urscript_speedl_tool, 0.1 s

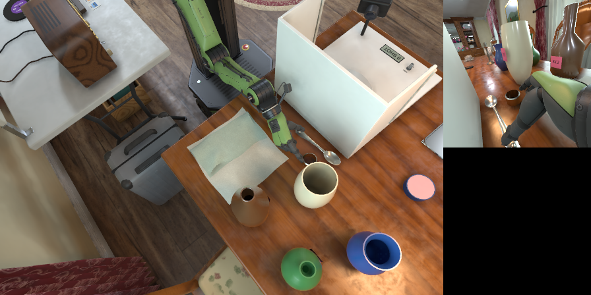R 139 946 372, 67 71 -20, -14 -14 -98, 72, tips 14 -13 123, 15 105 124, 6 43 75, -10 40 66. Camera 983, -13 92 37, 99 14 0

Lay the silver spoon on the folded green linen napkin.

speedl(in_tool([-0.042, -0.005, 0.033, 0.16, -0.08, 0.26]), a=5)
rq_move(64)
set_thumb([0.000, 0.000, 0.000])
set_index([0.000, 0.000, 0.000])
set_middle([0.000, 0.000, 0.000])
set_ring([0.000, 0.000, 0.000])
